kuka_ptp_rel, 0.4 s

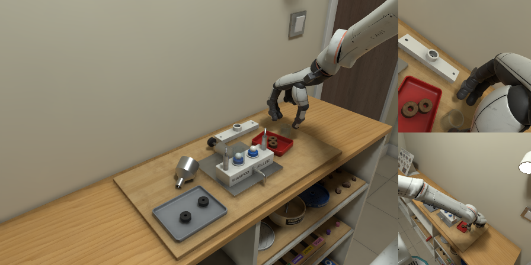R joints 31 15 110 34 33 -73, 615 -230 82, 1 0 -100, 100 1 1, 54, tips 22 29 177, 34 104 178, 9 104 178, -14 57 94, -30 55 84. Torso joints 504. Base. Camera 63 507 577, 70 -49 -52, -59 -81 -4

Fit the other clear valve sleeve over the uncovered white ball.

PTP_REL {A1 0.06, A2 1.53, A3 1.12, A4 4.18, A5 -2.16, A6 -3.51}
GRIP(42.8)
SET_thumb({thumb_x 0.0, thumb_y 6.0, thumb_z 0.0})
SET_index({index_x 0.0, index_y -6.0, index_z 0.0})
SET_middle({middle_x 0.0, middle_y -5.1, middle_z 0.0})
